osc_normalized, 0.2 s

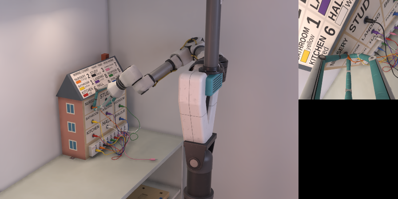R 646 -267 269, 74 -3 -67, -67 2 -74, 8, tips 0 -9 197, 8 7 199, -9 7 199. Base. Camera -472 1439 1011, 41 -85 -33, -90 -43 -1

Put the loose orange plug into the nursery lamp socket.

[-0.005, 0.000, -0.002, 0.001, -0.011, 0.000, 0.91, 0.000, -0.011, 0.002, 0.028, 0.011, 0.013, -0.023, 0.011, 0.013, 0.000, 0.000, 0.000]
